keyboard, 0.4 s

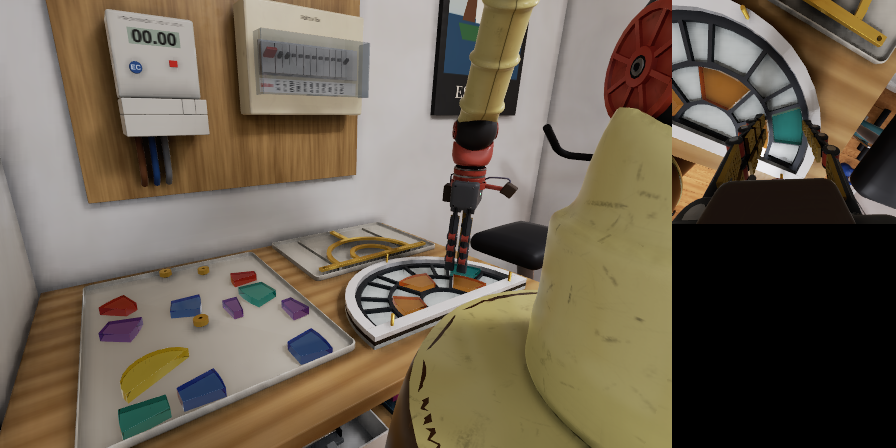R 279 306 738, 0 100 3, 48 -3 88, 59. Base. Camera 361, 0 30 96, 100 0 0

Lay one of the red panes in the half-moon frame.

> a99 r16 s4 k1 e7 z7
